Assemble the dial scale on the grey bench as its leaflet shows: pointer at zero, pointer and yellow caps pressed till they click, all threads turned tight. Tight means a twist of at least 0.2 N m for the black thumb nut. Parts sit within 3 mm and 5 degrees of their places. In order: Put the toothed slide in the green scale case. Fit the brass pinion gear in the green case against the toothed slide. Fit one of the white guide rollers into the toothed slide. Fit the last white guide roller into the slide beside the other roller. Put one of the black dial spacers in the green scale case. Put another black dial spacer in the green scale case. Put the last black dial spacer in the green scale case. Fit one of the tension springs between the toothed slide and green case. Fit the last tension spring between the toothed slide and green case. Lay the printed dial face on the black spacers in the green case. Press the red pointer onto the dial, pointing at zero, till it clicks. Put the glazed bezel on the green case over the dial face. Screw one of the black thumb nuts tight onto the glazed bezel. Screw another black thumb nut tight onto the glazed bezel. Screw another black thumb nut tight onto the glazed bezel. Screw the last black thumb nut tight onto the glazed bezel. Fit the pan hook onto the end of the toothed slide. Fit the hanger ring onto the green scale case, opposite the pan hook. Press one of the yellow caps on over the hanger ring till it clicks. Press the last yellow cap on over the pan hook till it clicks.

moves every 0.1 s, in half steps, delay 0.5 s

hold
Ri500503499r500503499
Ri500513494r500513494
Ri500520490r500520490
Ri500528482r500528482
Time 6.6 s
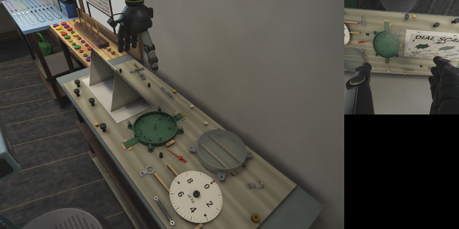C543 R470600434500600500437500577152t500408676i530590678m500590678r470590678e416460360

Ri500522485r500522485
Ri500515489r500515489
Ri500507494r500507494
hold
Ri500501499r500501499
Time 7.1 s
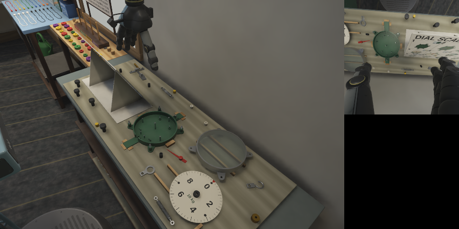C543 R470600434500600500437500577152t500408676i530609669m500590678r470609669e416460360

R498502510499510502500t500504500m500497500
R494504526498528504500t500507500m500493500
R489506541496544505500t500510500m500490500
R486508548495552507500t500511500m500490500
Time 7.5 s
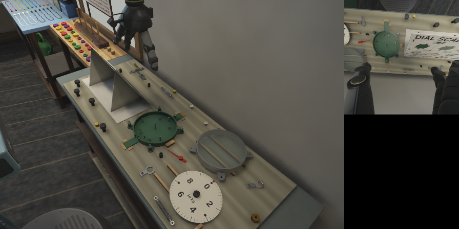C543 R470600434500600500437500577152t500407676i530622660m500590678r470622660e416460360

R484508554497556507500t500510499m500490499
R484508554499558508500t500508499m500489499
R484508554501560509500t500506499m500489499
R485508552501560509500t500506500m500490500
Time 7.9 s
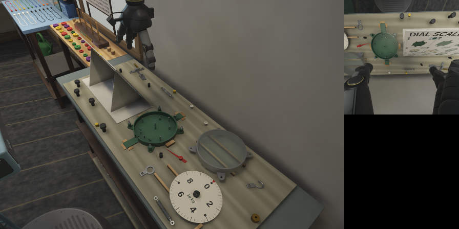C543 R469601439497600498452500587145t500414676i530622659m500583679r470622659e416462365

R487508553501558509500t500507500m500490500
R485508552503558508500t500508500m500489500
R484508554503558508500t500509500m500488500
R485508552504558506500t500509500m500488500
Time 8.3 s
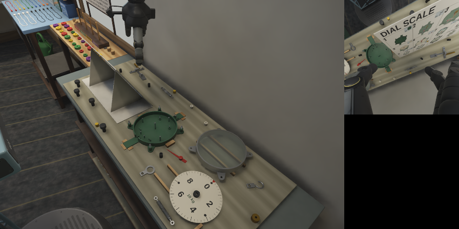C543 R465602449492600499487500599124t500424676i530623659m500571678r470623659e418465371

R484512554505558504500t500509500m500488500
R482516553504560502500t500508500m500488500
R481522555502560501500t500509500m500488500
R481528555502560501500t500509500m500488500
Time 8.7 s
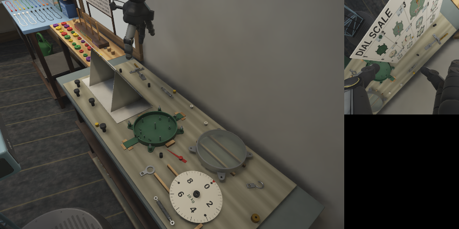C543 R462604462486599505535501594101t500432676i530623659m500557678r470623659e418470380

R481538555502560501500t500509500m500488500
R481544555501560498500t500510500m500488500
R481552555501560498500t500511500m500489500
R481556555501558498500t500512500m500495500
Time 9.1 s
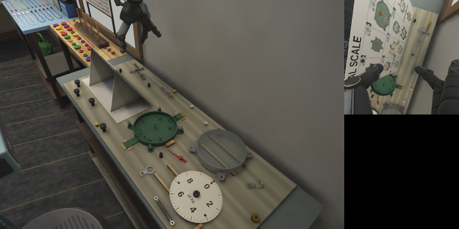C543 R458608473488599512572501570078t500441676i530623659m500543678r470623659e415472387

R484556554503558499500t500512500m500496500
R486556555503558499500t500512500m500496500
R484556554501558498500t500512500
R484558554501556498500t500513499
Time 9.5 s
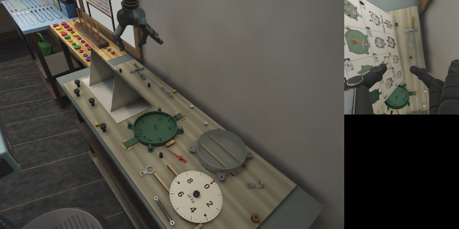C543 R455617485494599516595501532053t500452676i530623659m500529678r470623659e409477398

R485556557501556498500t500504499i500501499m500494499r500501499
R486556555501556498500t500512496i500499501m500480493r500499501
R486556555501556498500t500502500i500502498m500501500r500502498
R486556555501558498500t500502500m500499500
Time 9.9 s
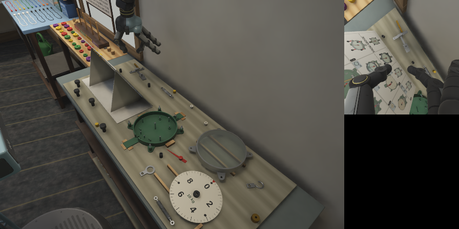C543 R452629497501599517599501490035t500465676i530623659m500524678r470623659e402486411

R488556556501558498500t500499502m500511504
R488556556501554498500t500500501i500504497r500504497
R487548547501546498500
R492536536501534498500i500502498r500502498
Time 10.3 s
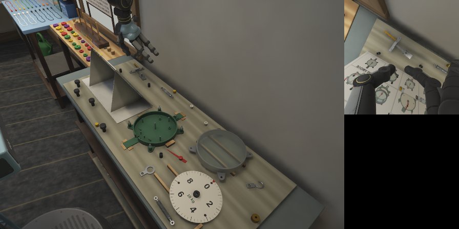C543 R449640508508599515587500451013t500475674i530622660m500512674r470622660e391499426

R495526522503524499500r500501499
R497522512503516499500
R499514508500508500500
R498506504500502500500
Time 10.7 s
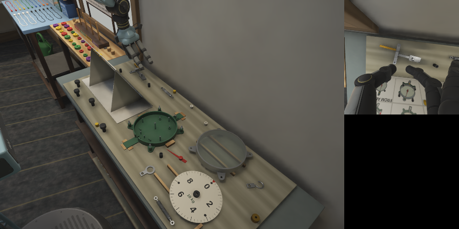C543 R446652520513599510561500421024t500474676i530624658m500522678r470624658e381515438

hold
hold
hold
hold
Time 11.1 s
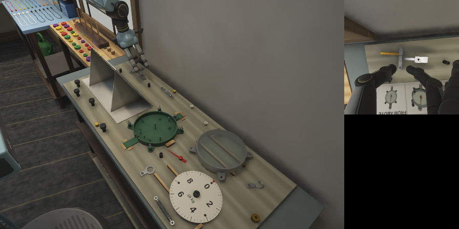C543 R446656523515599509550500414024t500474676i530625657m500522678r470625657e379522441

R508514506
R514528512500498500500
R516540513
R511540509
R507538505
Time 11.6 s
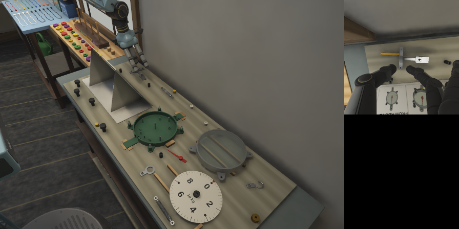C543 R446657523515598509550500414024t500474676i530625657m500522678r470625657e379522441

R504536502
R502530501
R500520500
R498510499
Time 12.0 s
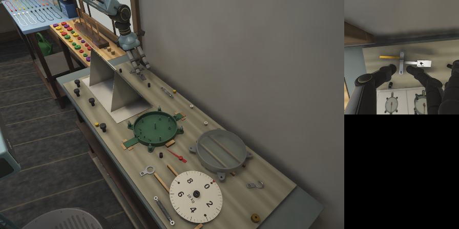C543 R448663526515599508551500414024t500474676i530625657m500522678r470625657e382529443

hold
Rt500501500m500499500
Rt500505500m500496500
hold
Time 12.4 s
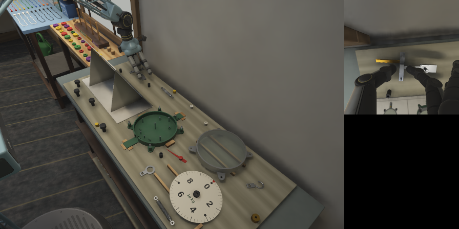C543 R449669526515599509551500414024t500474676i530625657m500522678r470625657e383533445

hold
Rt500504500m500497501
Rt500504500m500497501
Rt500504500m500497501
Rt500504500m500496500
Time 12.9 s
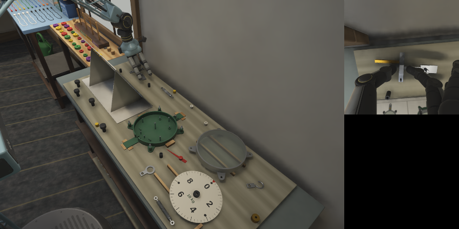C543 R449670526515598509551500414021t500476676i530625657m500521677r470625657e383534445

Rt500504500m500496500
Rt500499500m500496500
R500506500m500496501
Rt500505498m500495498r500499501
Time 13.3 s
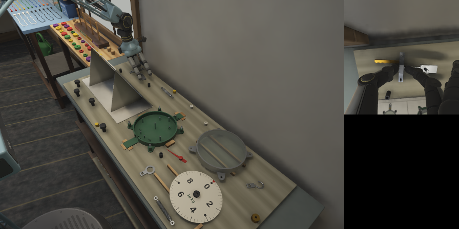C543 R449670526515598509551500414014t500481676i530625657m500519678r470625657e383534445

Rt500515494i500494505m500482492r500494505
Rt500524489i500493506m500470484r500493506
Rt500525488i500493506m500467482r500493506
Ri500492506r500492506
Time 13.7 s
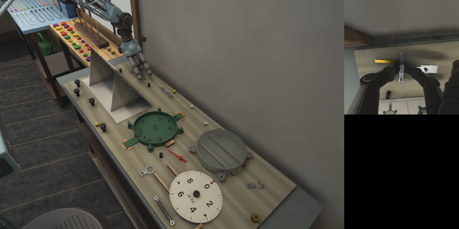C543 R449670526515598509551500414010t500483676i530625657m500516678r470625657e383534445

Ri500492506r500492506
Ri500492506r500492506
Ri500492505r500492505
R499502497i500492505r500492505
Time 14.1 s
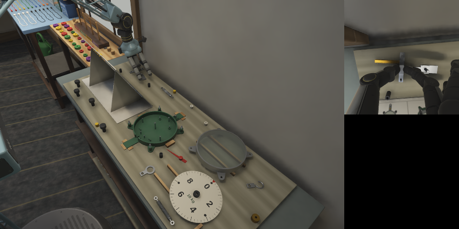C543 R449670526515598509551500414005t500485675i530621660m500514677r470620660e383534445

R504490491500502500500i500493504r500493504
R512474477500506500500i500493504m500467482r500493504
R529456451500514500500t500521490i500494503m500469484r500494503
R542450424499522502500t500515493i500494503m500477489r500494503
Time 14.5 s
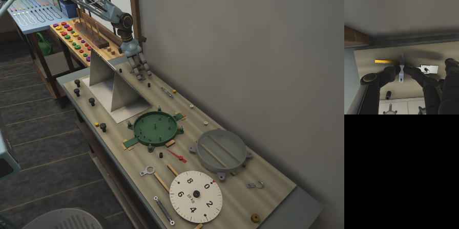C543 R449670526515598509551500414005t500486675i530611668m500514676r470611668e383534445

R556452406499528502500t500514494i500495502m500478490r500495502
R564456399497530501500t500517492i500496502m500474487r500496502
R569458396498532499500t500519491i500497501m500471485r500497501e510452476
R571458397498534499500t500521490i500498501m500467482r500498501
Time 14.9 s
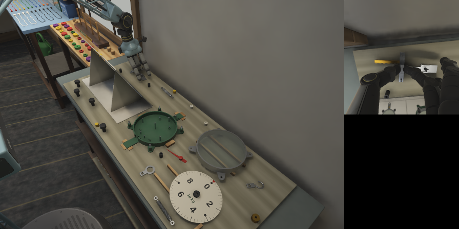C543 R450667523515598509548500413005t500486675i530602673m500514677r470602673e383528443

R571462397498534499500t500520490m500473484
R573462396497532501500
R573464396497532501500t500497503i500530480m500505504r500530480
R571468395498534499500t500499503m500503504
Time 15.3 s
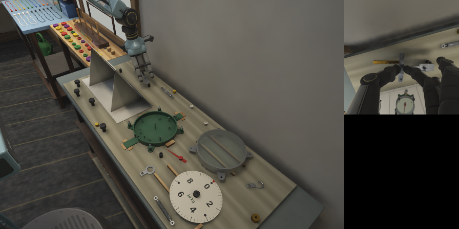C543 R462657503516599505530500405000t500488674i530596676m500510675r470596676e386515437

R566476393498536499500t500500502i500525483m500502503r500525483
R556484387500538500500t500503501m500498501
R526490396500536500500t500502499m500498499
R504494439t500512495i500497502m500483492r500497502
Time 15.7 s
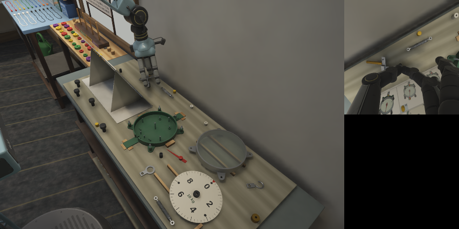C543 R477649482517599501506500400000t500491673i530595676m500507674r470595676e391507431

R494498482t500515493i500491508m500478489r500491508
R497500503497500501500t500509496i500492506m500487495r500492506
R499502502t500501499i500492506m500497499r500492506
Ri500491507m500498499r500491507
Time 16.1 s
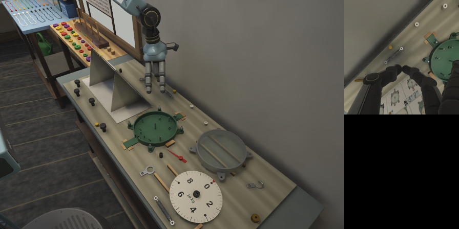C543 R490644459517599497480501402000t500489676i530625657m500510678r470625657e396502427

R499496502t500500499i500501500r500501500
R492484518493496501500t500497499i500505496m500502499r500505496
R481472540484492502500t500489500i500509493m500509500r500509493
R465462570478488502500t500485500m500514501
